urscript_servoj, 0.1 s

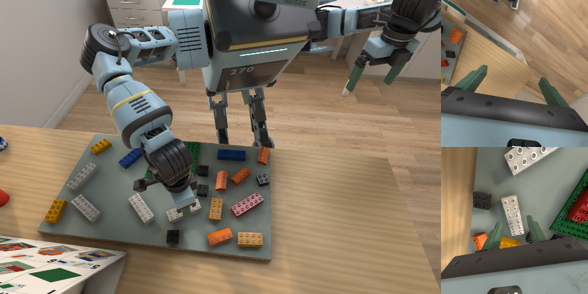R joints -25 137 39 86 117 -67 -74, 573 -360 66, 0 -1 -100, -98 -20 0, 50. L joints 150 44 -86 106 117 -106 66, 448 206 280, 0 0 -100, 0 100 0, 110. Torso joints 333. Base. Camera 889 -331 683, -61 15 -77, 24 97 0
servoj([-0.4402, 2.3914, 0.6777, 1.5091, 2.0375, -1.1611, -1.2953]) # right
rq_move(138) # right
servoj([2.6221, 0.7666, -1.5093, 1.8426, 2.0350, -1.8500, 1.1540]) # left
rq_move(0) # left
set_torso([0.333])
set_base([0.000, 0.000, 0.0000])

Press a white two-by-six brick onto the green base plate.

servoj([-0.4775, 2.3962, 0.6736, 1.5019, 2.0254, -1.1279, -1.2925]) # right
set_base([0.000, 0.000, 0.0005])
